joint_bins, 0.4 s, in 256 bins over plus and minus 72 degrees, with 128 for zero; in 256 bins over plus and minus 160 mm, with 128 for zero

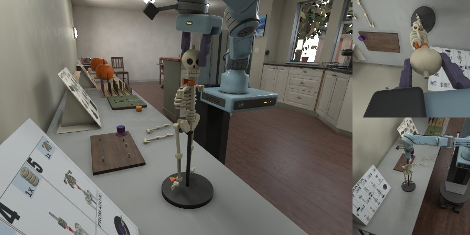R joints 35 68 -71 30 10 126 148, 497 -523 355, -13 -3 -99, 97 21 -13, 50. Torso joints 572. Camera 931 -744 363, -86 40 -31, 41 91 2

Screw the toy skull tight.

127 129 122 129 130 138 159 146 128
